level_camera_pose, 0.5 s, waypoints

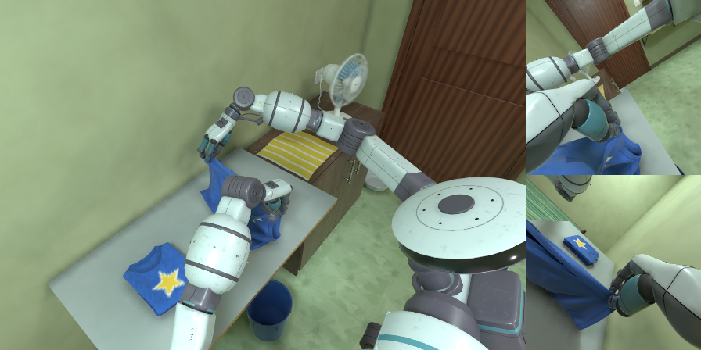R -202 781 937, -34 94 -9, -59 -29 -75, 1, tips 22 55 150, 30 78 154, 6 76 153. L 53 797 676, 10 99 13, -62 16 -77, 0, tips 19 -46 154, 30 -62 155, 7 -60 154. Camera 970, 0 69 73, 100 0 0
R449695484466594491441471425001t500500500i500500500m500500500 L513699419510599513438516423000t500500500i500500500m500500500

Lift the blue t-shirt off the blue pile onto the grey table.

R467722507481598496438484423000t503521490i499485495m500492496 L530723439503600504437505422001t506465485i498523490m500510495
